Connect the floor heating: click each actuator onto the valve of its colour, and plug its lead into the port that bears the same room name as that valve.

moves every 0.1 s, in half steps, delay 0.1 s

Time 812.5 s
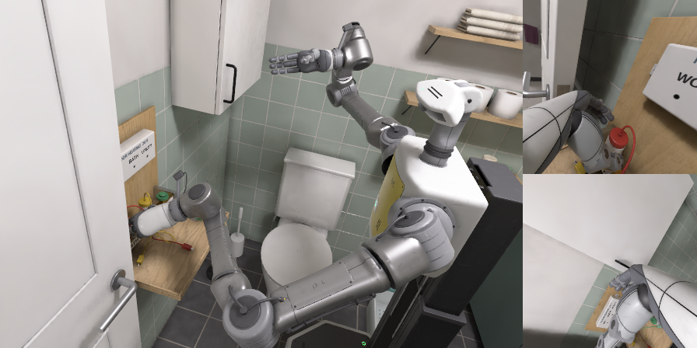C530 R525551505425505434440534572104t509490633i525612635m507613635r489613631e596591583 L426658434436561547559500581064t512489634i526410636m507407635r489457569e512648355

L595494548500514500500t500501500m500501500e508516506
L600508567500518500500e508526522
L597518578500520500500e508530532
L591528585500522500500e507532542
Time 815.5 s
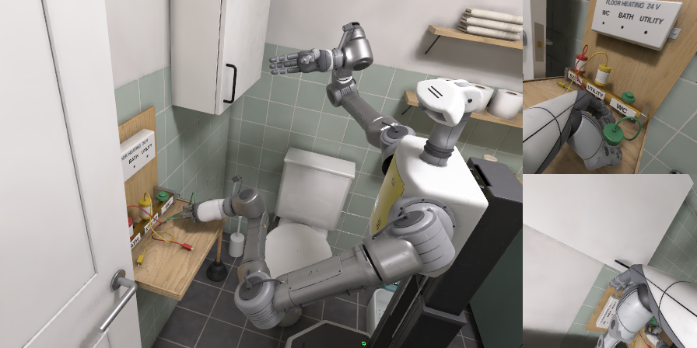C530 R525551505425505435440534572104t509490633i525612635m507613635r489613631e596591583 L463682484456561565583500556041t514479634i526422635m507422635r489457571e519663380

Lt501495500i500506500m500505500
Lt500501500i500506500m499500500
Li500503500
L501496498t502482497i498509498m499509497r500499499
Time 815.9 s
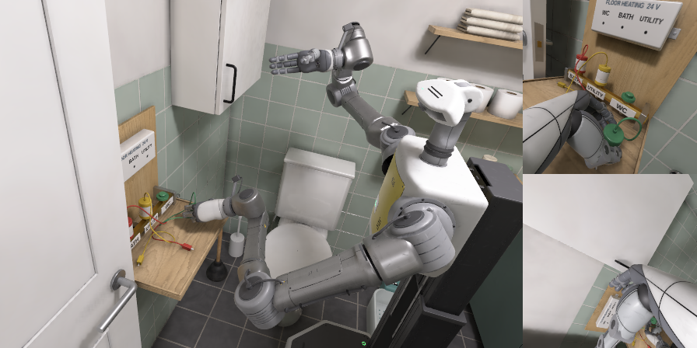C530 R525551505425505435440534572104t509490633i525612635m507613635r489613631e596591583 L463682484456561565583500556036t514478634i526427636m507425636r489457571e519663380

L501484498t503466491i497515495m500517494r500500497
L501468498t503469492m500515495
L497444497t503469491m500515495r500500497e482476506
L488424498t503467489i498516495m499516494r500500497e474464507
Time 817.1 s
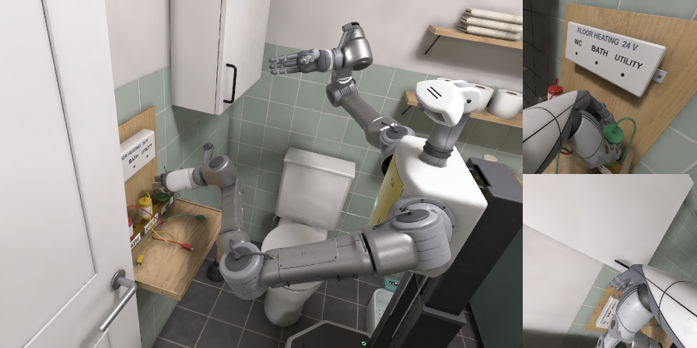C530 R525551505425505435440534572104t509490633i525612635m507613635r489613631e596591583 L436657487456562565583500556031t514476634i525429636m505427635r489455561e507644387

Lt505457482r500498499
L503502497t505457482
Lt505457482
Lt505457482m501522490
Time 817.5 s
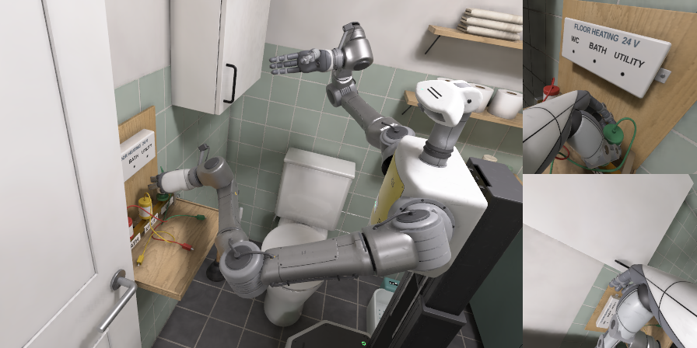C530 R525551505425505435440534572104t509490633i525612635m507613635r489613631e596591583 L435658487456561566583500556031t514476634i525429636m505427635r489454560e507644387

Lt504457483
Lt504457483
Lt504457483
Lt505457483
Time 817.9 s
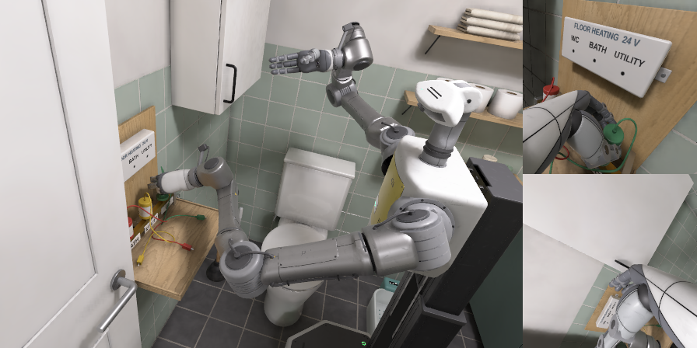C530 R525551505425505435440534572104t509490633i525612635m507613635r489613631e596591583 L435658487456561565583500556032t514476634i526429636m508427635r489453560e508644387

Lt505457483
L503500497t505457483
L503504497t505457483
L501510496t505457482
L501516496t505457482
L501522496t505457482
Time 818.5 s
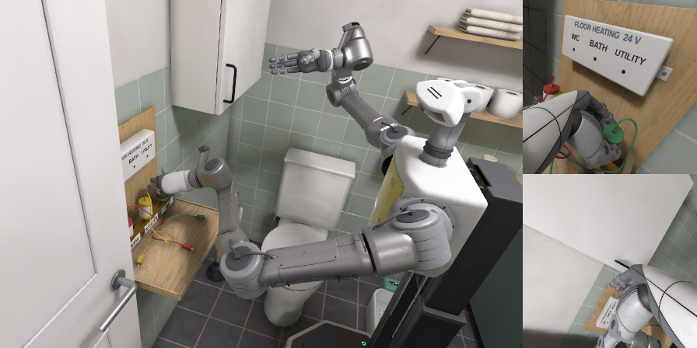C530 R525551505425505435440534572104t509490633i525612635m507613635r489613631e596591583 L435659487456561565583500556032t514476634i526429636m508427635r489453560e508645387

L503524497t505457483
L503528497t505457483
L503532497t505457483e506510502
L501538498t505457483m498521491
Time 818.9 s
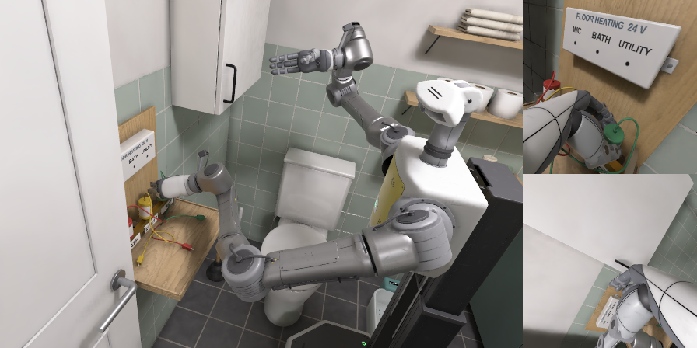C530 R525551505425505435440534572104t509490633i525612635m507613635r489613631e596591583 L435663487456561566583501556031t514476634i526429636m508427635r489453560e509648386

L498542499t505457483
Lt505457483m497522491
Lt505458483
Lt505458483
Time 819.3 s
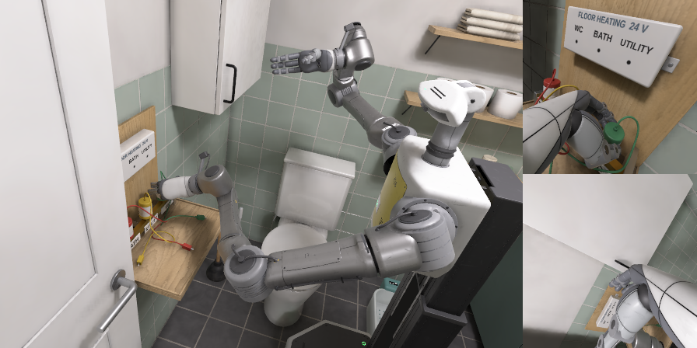C530 R526551505425505435440534572104t509490633i525612635m507613635r489613631e596592583 L435664487455560566583501556031t515474634i527427636m509426635r489453560e509648387

Lt505458483
Lt505458483
L500532497t505458483
L500526497t505458483
L500514497t505458483
L501500496t505458483
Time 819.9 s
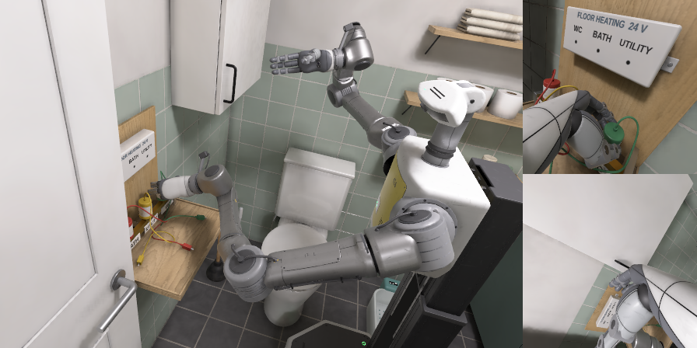C530 R526551505425505435440534572104t509490633i525612635m507613635r489613631e596592583 L435663487455560566583501555031t515474634i527427636m508426635r489453560e509648387

L501494496t505458483
L503490497t505458483
L503490497t505458483
Lt505457483
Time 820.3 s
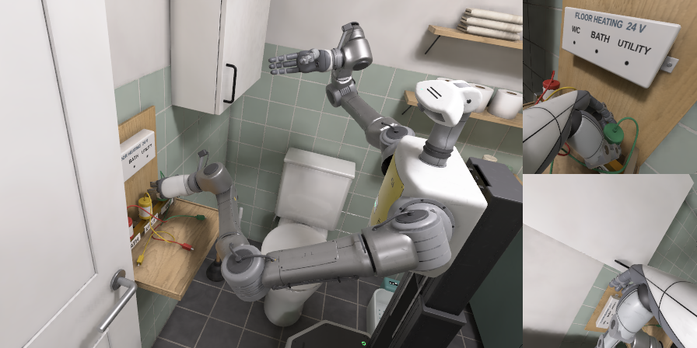C530 R525551505425505435440534572104t509490633i525612635m507613635r489613631e596592583 L435663487456562565583501555032t514475634i526428636m507426635r489453560e509647387

Lt505457483i497522492
Lt505457483
Lt505457482
Lt505457482
Lt503466489i497517495m499517494
Lt501488498i499506499m500506499
L503494497t500501500i500499500m501500500
Lm500499500
Li500499500
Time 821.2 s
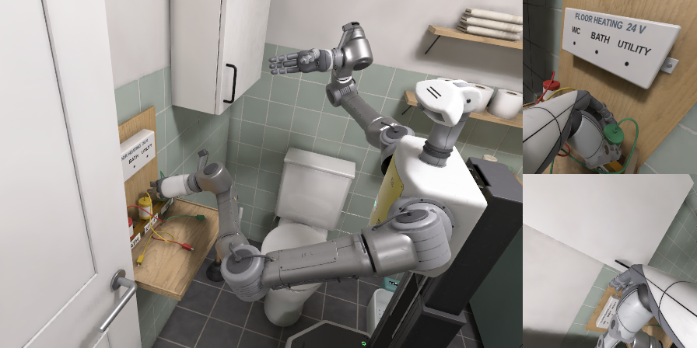C530 R525551505425505435440534572104t509490633i525612635m507613635r489613631e596591583 L435663487456561565583501555035t514478634i527427636m507425636r489453560e509647387

Lt500500499i500499500m500499500
L504502495t500502499i500497499m500498499
L505500491t499505499i500493499m500494499r500501503
L507494488t499506500i499489499m500490499r500501506e496494492
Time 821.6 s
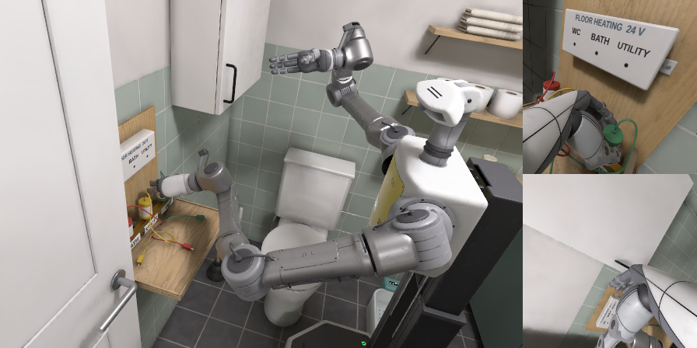C530 R525551505425505435440534572104t509490633i525612635m507613635r489613631e596591583 L435662487456561566583501556038t514478633i527425636m507423636r489453560e509647387

L513482480t499507501i499489500m500489500
L520472472r500501506
L529464457m500497500r500502505
L540458440m500501500r500502504
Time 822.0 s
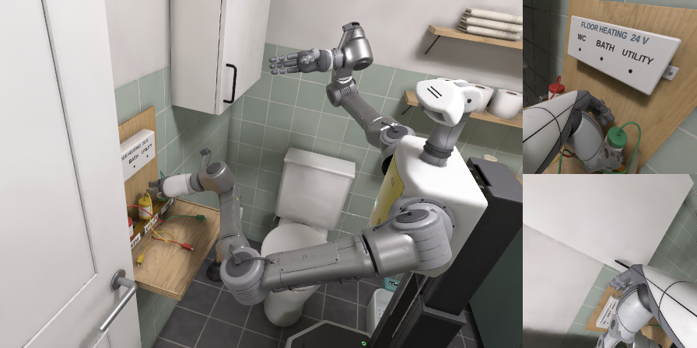C530 R525551505425505434440534572104t509490633i525612635m507613635r489613631e596591583 L437659483456561565583501556057t513486634i526413635m507412635r489455567e508646383

L558460418502500501500m500501500r500501503e504502421
L572464401e511506403
L580470390503500500500e520508395
L583472387504500501500e529510390
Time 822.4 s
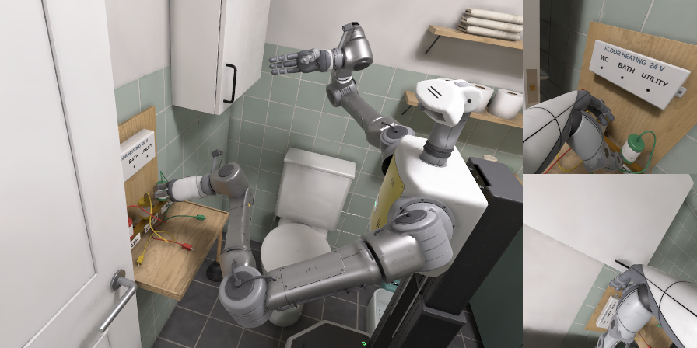C530 R525551505425505434440534572104t509490633i525612635m507613635r489613631e596592583 L450650465455560566583501556058t512487634i526412635m507412635r489456571e510648361

L584472385e536506391
L583474387502500501500e539500393
L577476395502500501500e542494400
L567478407503500500500e541492410
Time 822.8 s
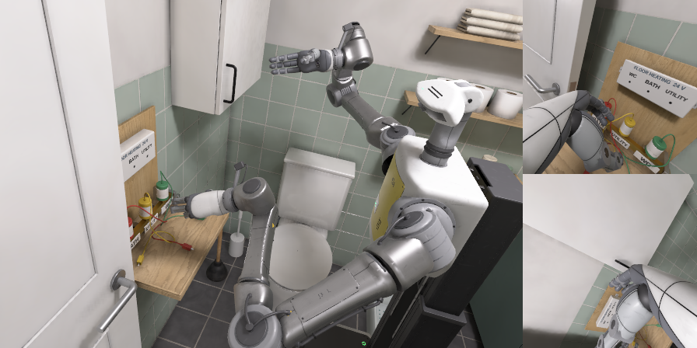C530 R525551505425505434440534572104t509490633i525612635m507613635r489613631e596592583 L465645445454558567583500556058t512487634i526412635m507412635r489456571e516648344

L550484435
L530490463
L513496484
hold
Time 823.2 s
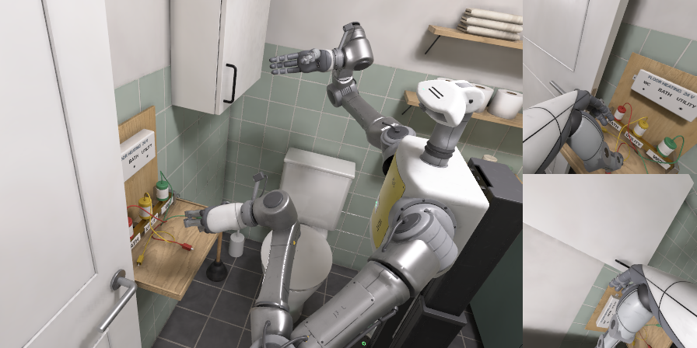C530 R525551505425505434440534572104t509490633i525612635m507613635r489613631e596592583 L476642430454557568583500556058t512487634i526412635m507412635r489456571e523647330

hold
hold
hold
B500504500
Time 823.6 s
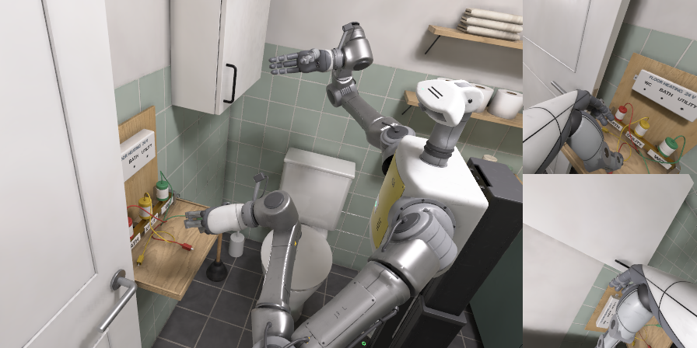C530 R525551505425505435440534572104t509490633i525612635m507613635r489613631e596592583 L476642430454558568583500556058t512487634i526412635m507412635r489456571e523647330

B500517500
B500533500
B500546500
B500550500
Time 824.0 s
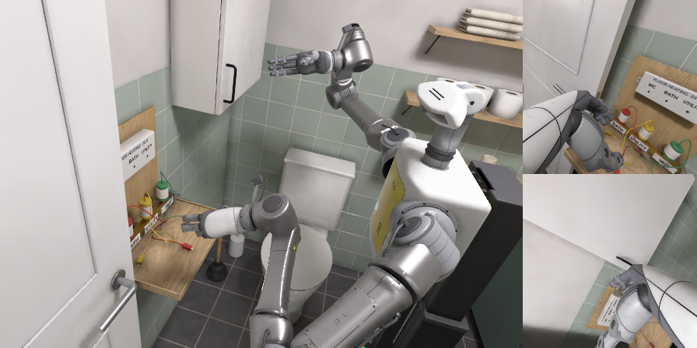C530 R523551498425505434440535572104t509490633i525612635m507613635r489613631e594591576 L474642423454558567583500556058t512487634i526412635m507412635r489456571e522647323

B500545500
B500532500
B500515500
hold
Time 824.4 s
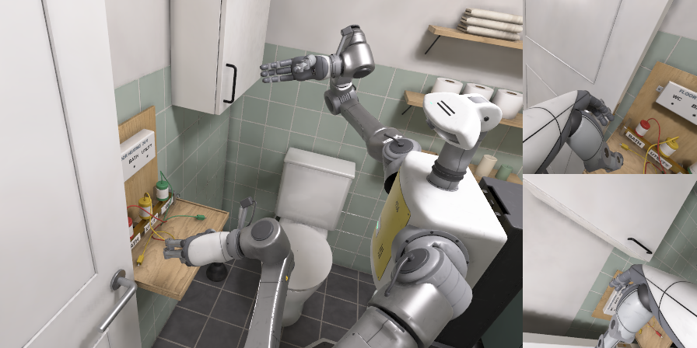C530 R517551477425506435440534572104t509490633i525612635m507613635r489613631e590592559 L468642404455557568583499556058t512487634i526412635m507412635r489456571e517647306

L506496512499500502500
hold
hold
hold
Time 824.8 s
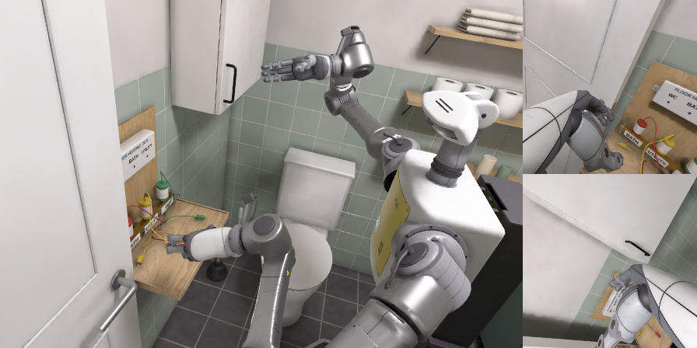C530 R519551482425505434440534572104t509490633i525612635m507613635r489613631e590592558 L469642407454558568583500556058t512487634i526412635m507412635r489456571e516647306

hold
L503498500
hold
hold
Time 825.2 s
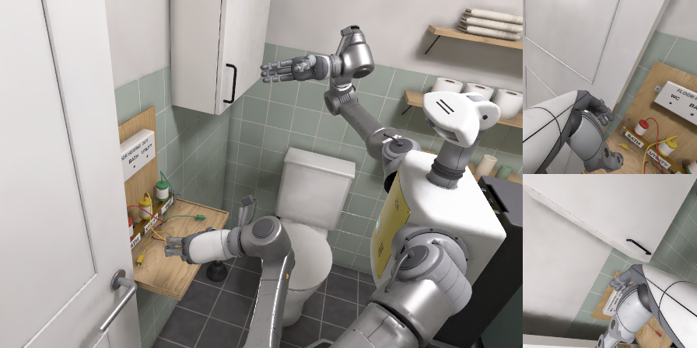C530 R518551480425505434440534572104t509490633i525612635m507613635r489613631e589592558 L469642405454557568583500556058t512487634i526412635m507412635r489456571e517647305

hold
Rm500499500
Ri497500500m499484499r500491501
Ri494500500m498457486r499460495
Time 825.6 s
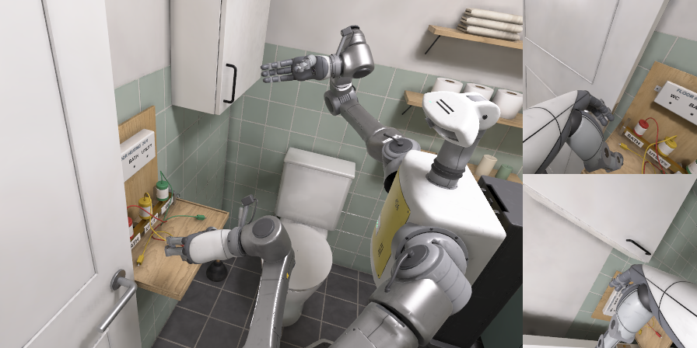C530 R518551480425505435440534572104t509490633i525612635m507612635r489613631e589592558 L469642406454557568583500556058t512487634i526412635m507412635r489456571e517647305

Ri493500499m499441461r500434467
Ri494500499m501453449r500443446
Rm502478460r502471451
Rm501495481r501494473
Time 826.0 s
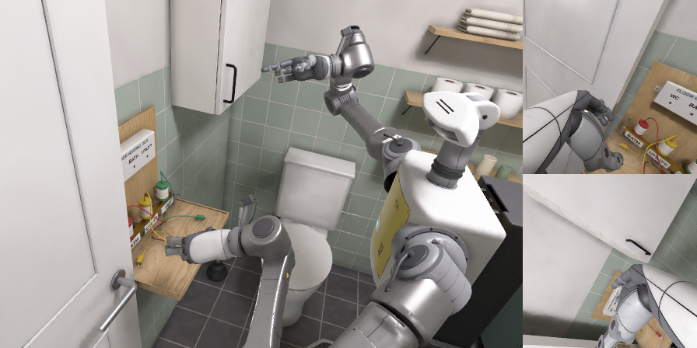C530 R518551480425505435440534572074t509490633i517612634m506548586r489543583e589592558 L469642406454557568583500556058t512487634i526412635m507412635r489456571e517647305

Rr501501490
Rr500501495
Rr500501497
hold
hold
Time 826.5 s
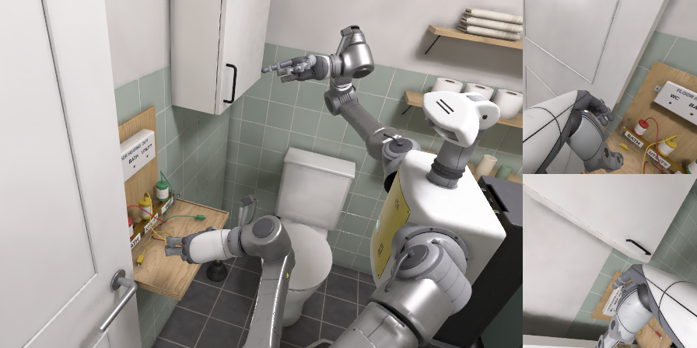C530 R518551480425505435440534572074t509490633i516612634m506547581r489544572e589592558 L469642406454557568583500556058t512487634i526412635m507412635r489456571e517647305

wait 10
R504500495
R503502487495494496500
R503508474488488493500e491508498
R504512460480480489500e493508497
R510516446474474484500e487514497
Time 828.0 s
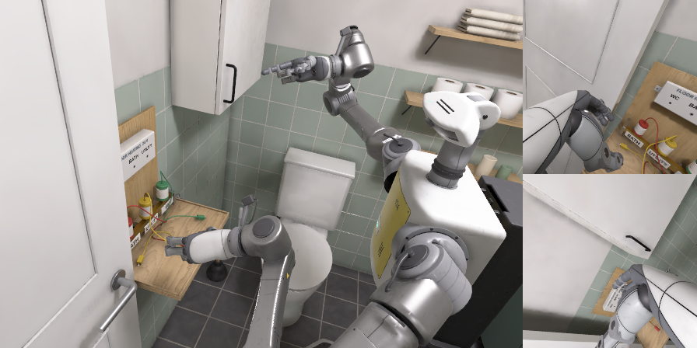C530 R518552477428504430437540567074t509490633i516612634m506547581r489544572e588592558 L469642406454557568583500556058t512487634i526412635m507412635r489456571e517647305

R516516436463468478500e481520495
R522514425454462471500e477524494
R528508417446458465500e473524492
R533496417437454457500e471530492
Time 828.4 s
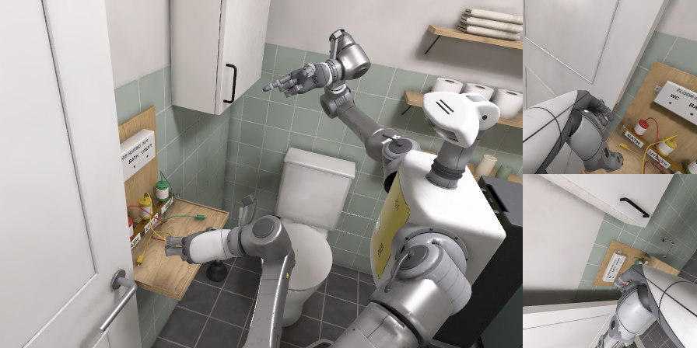C530 R522555462446493416435566536074t509490633i516612634m506547581r489544572e584595557 L469642406454557568583500556058t512487634i526412635m507412635r489456571e516647305

R538482423426452448500e468536489 Le501498498
R538466433418454439500e466542488
R528450448412454427500e461542484
R513434467405456417500e458546479
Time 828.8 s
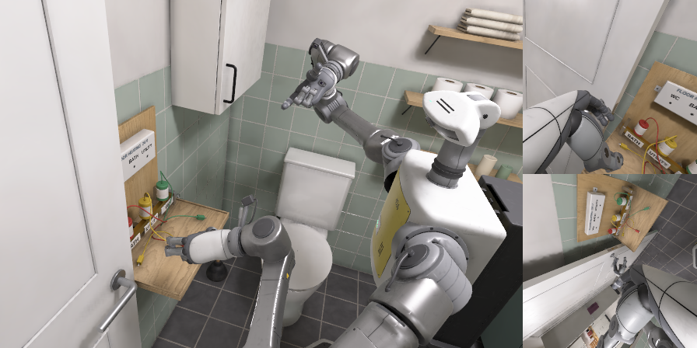C530 R529551448464467413458589484074t509490633i516612634m506547581r489544572e579600555 L469642406454557568583500556058t512487634i526412635m507412635r489456571e517647305

R489424488403460407500e459548477
R458424510400462397500e460550476 Le503496500
R425436527401466387500e458552472
R388460541403468378500e457556468
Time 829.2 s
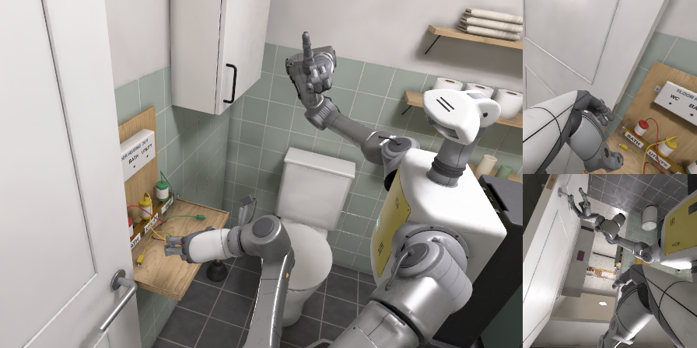C530 R527535446453440435526561425074t509490633i516612634m506547581r489544572e572607551 L469641405454557568583500556058t512487634i526412635m507412635r489456571e517646305

R354488547405472375500e459554467
R332530547409476371500e465556470
R319574540414480364500
R322616524419482364500
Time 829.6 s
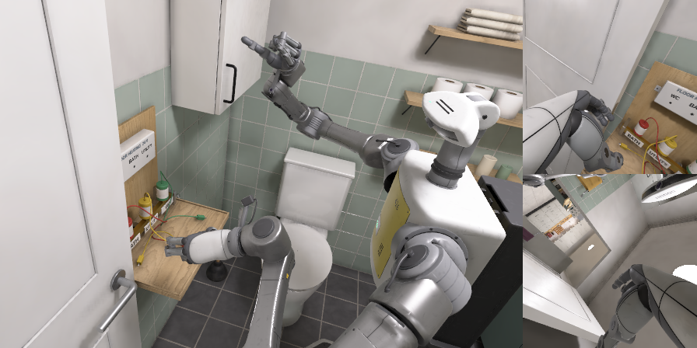C530 R492536457415472456552452429074t509490633i516612634m506547581r489544572e564618545 L469642406454557568583500556058t512487634i526412635m507412635r489456571e516647305

R334652508427486364500
R355682492434490368500e473550463
R385702477443492373500e476544466
R420712462452494377500e479544465
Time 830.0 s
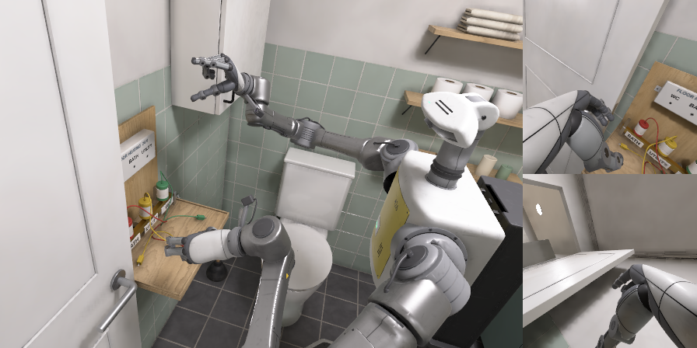C530 R462565458418525448493406466074t509490633i516612634m506547581r489544572e559625539 L469642405454557568583500556058t512487634i526412635m507412635r489456571e516647305

R452706454460496383500e481534469
R480696448465496393500e483532471
R501678447474498402500e486528473
R519656451482498414500
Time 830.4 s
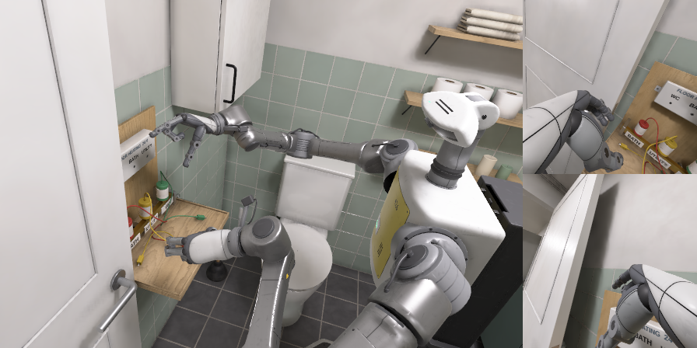C530 R451614447464561429419443492074t509490633i516612634m506547581r489544572e555635532 L469642405454557568583500556058t512487634i526412635m507412635r489456571e517647305

R531630455486498428500
R533602462491498441500
R531576471493498454500
R525552479498498468500
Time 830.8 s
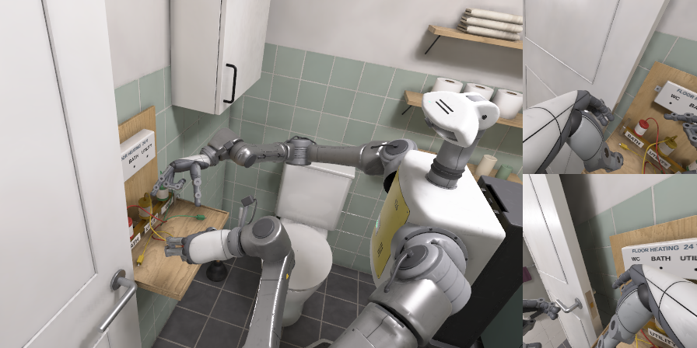C530 R457638438494563422402484494074t509490633i516612634m506547581r489544572e554638529 L469642405454557568583500556058t512487634i526412635m507412635r489456571e517647305

R517530488498498480500
R509510495
R503500500501500498500
hold
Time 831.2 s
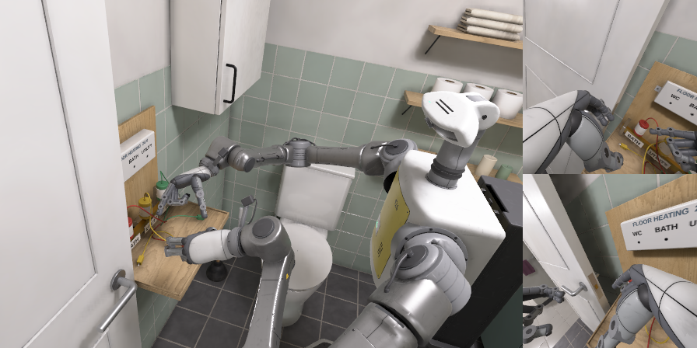C530 R461646435505561421400500493074t509490633i516612634m506547581r489544572e554639528 L469642405454557568583500556058t512487634i526412635m507412635r489456571e517647305

R503496500
hold
hold
hold
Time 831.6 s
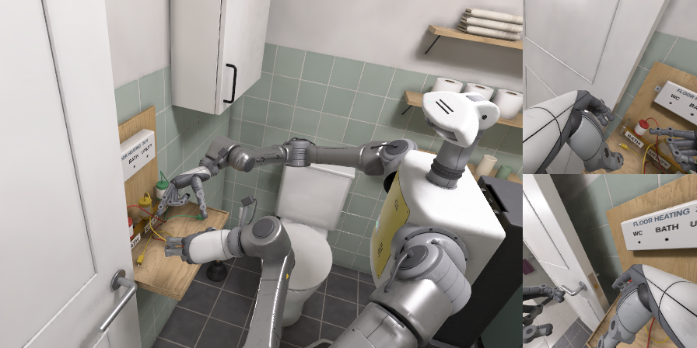C530 R461646435505562421400500493074t509490633i516612634m506547581r489544572e554639528 L469642405454557568583500556058t512487634i526412635m507412635r489456571e517647305

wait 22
R500502500500508500500t500503501i500493502
R497510500500520500500t501507501i500490502
R491522498500536500500i500491501
R487530497497548500500i500495500
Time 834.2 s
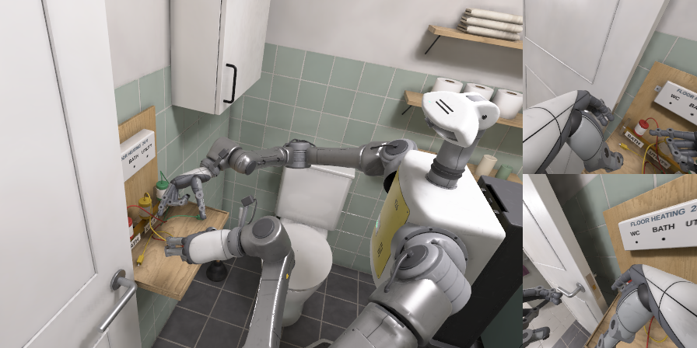C530 R460647435500562421400500500068t509493634i516606635m506547581r489544572e554641527 L469642405454557568583500556058t512487634i526412635m507412635r489456571e517647305

R484534495497556500500t500503500i500496500
R484538495499560502500t500503500i500495500
R484540495497560503500t500503500i500495500
R482546493497560503500t500503500i500496500
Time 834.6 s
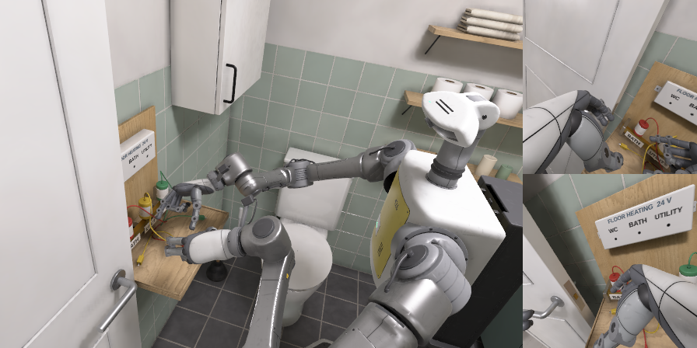C530 R455654435472561426407501536059t510498634i516599636m506547581r489544572e557658516 L469642405454557568583500556058t512487634i526412635m507412635r489456571e517647305

R481548492499562502500t500503500i500495500e501564396
R482552491499562502500i500495500e496546399
R482554491499562502500t500503500i500495500e485522416
R480556489500558503500i500495500e480508420
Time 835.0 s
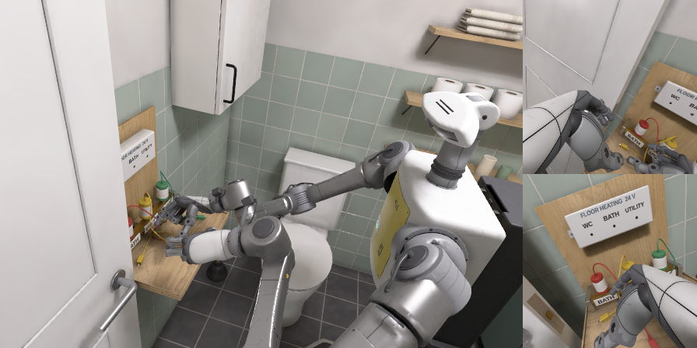C530 R449665434440559447434501575051t511502634i516592635m506547581r489544572e557673492 L469642405454557568583500556058t512487634i526412635m507412635r489456571e517647305

R479556491502552501500t500502500i500495500e483506419
R481556492502542501500t500502500i500495500
R482552493500526500500t500503500i500495500
R487548494500512500500i500495500
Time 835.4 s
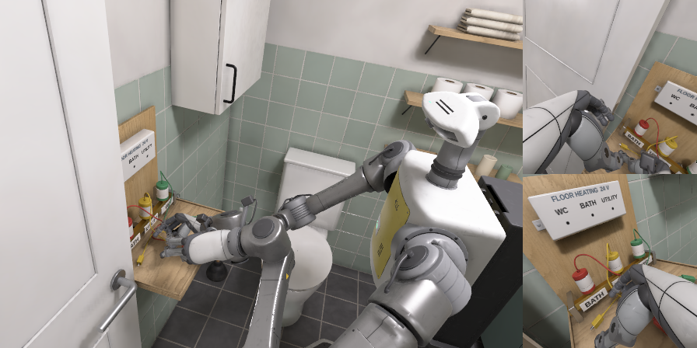C530 R444677433425559470463500593046t511505634i516586636m506547581r489544572e555674478 L469642405454557568583500556058t512487634i526412635m507412635r489456571e516647305

R493534499500504500500t500502500i500495500
R497518500t500502500i500495500
R500506500i500495500
Rt501502500i500495500
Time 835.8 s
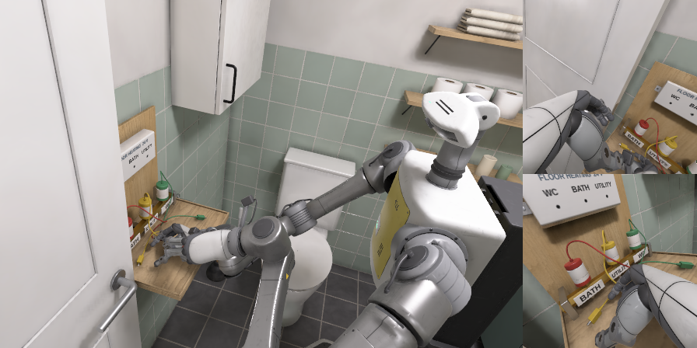C530 R442683432424559472466500594041t511507634i516581636m506547581r489544572e555675476 L469642405454557568583500556058t512487634i526412635m507412635r489456571e516647305

Ri500495500
Rt501502500i500495500
Rt501503500i500494500
Rt501503500i500494500
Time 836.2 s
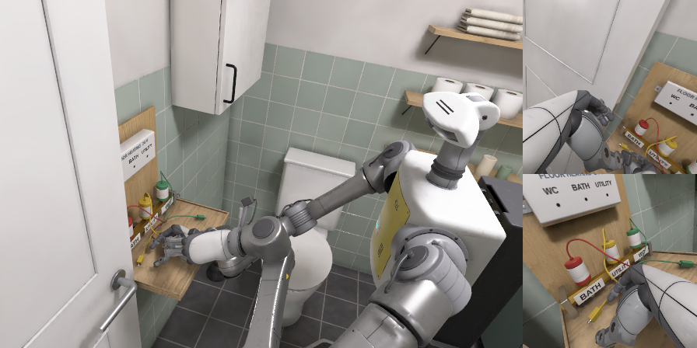C530 R442684432424559472466500594036t512509634i517576636m507547581r489544572e555675475 L469642405454557568583500556058t512487634i526412635m507412635r489456571e516647305

Rt501504500i500494500
Rt501504500i500494500
Rt501505500i500494500
Rt501506500i500494500
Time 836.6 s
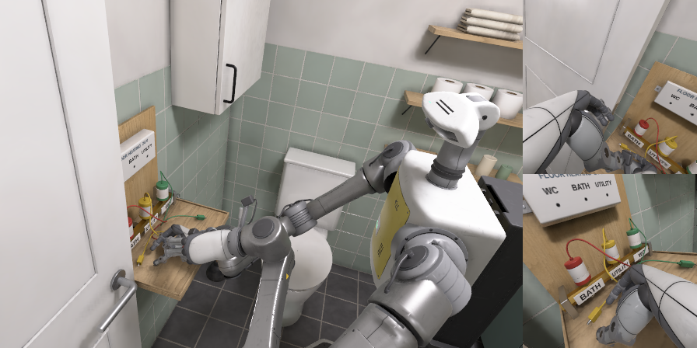C530 R442684432424559472466500594028t512513634i517569636m507547581r489544572e555675476 L469642405454557568583500556058t512487634i526412635m507412635r489456571e516647305

R503496503t501506500i500494500
R505496504t501506500
Rt501506500
Rt501506500
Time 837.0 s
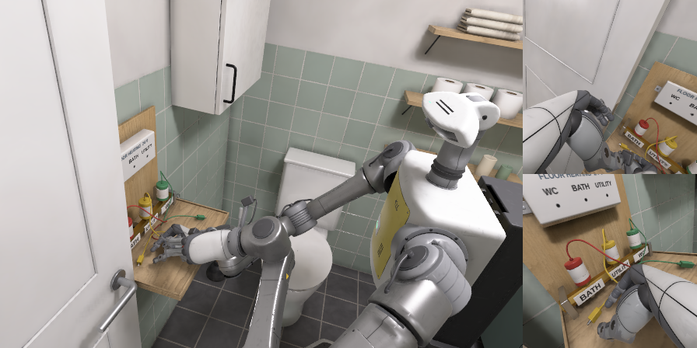C530 R442683433424559472466500594018t514520634i517562636m507547581r489544572e555675476 L469642405454557568583500556058t512487634i526412635m507412635r489456571e516647305

Rt501506500
Rt501506500
Rt501506500i500499500
R497496500t501506500
